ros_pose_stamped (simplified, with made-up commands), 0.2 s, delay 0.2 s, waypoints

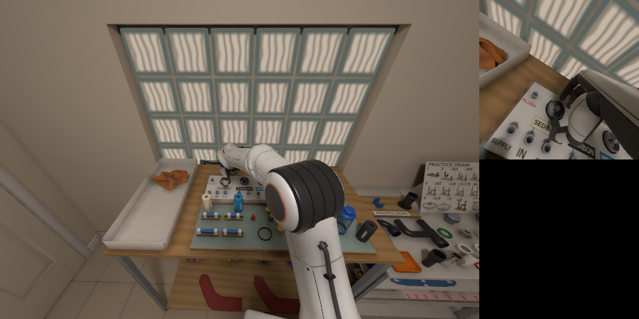R 684 380 71, 0 8 -100, 98 17 1, 35, tips 21 27 163, 22 106 165, 9 61 103, -14 55 89, -31 57 81. Base. Camera 28 175 697, 80 15 -58, 19 -98 0
pose: {position: {x: 0.6839, y: 0.3803, z: 0.0708}, orientation: {x: -0.642, y: -0.765, z: -0.031, w: 0.026}}
gripper: {position: 0.0351}
thumb: {thumb_x: 0.0210, thumb_y: 0.0272, thumb_z: 0.1632}
index: {index_x: 0.0217, index_y: 0.1059, index_z: 0.1649}
middle: {middle_x: 0.0090, middle_y: 0.0614, middle_z: 0.1030}
ring: {ring_x: -0.0142, ring_y: 0.0554, ring_z: 0.0891}
little: {little_x: -0.0312, little_y: 0.0570, little_z: 0.0809}
base: {forward: 0.0000, left: 0.0000, turn_left: 0.000}

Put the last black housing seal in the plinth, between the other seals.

pose: {position: {x: 0.6504, y: 0.3432, z: 0.1208}, orientation: {x: -0.589, y: -0.808, z: -0.026, w: 0.024}}
thumb: {thumb_x: 0.0217, thumb_y: 0.0272, thumb_z: 0.1629}
index: {index_x: 0.0217, index_y: 0.1059, index_z: 0.1639}
middle: {middle_x: 0.0090, middle_y: 0.0613, middle_z: 0.1044}
ring: {ring_x: -0.0141, ring_y: 0.0565, ring_z: 0.0927}
little: {little_x: -0.0306, little_y: 0.0559, little_z: 0.0840}
base: {forward: 0.0006, left: 0.0006, turn_left: 0.000}
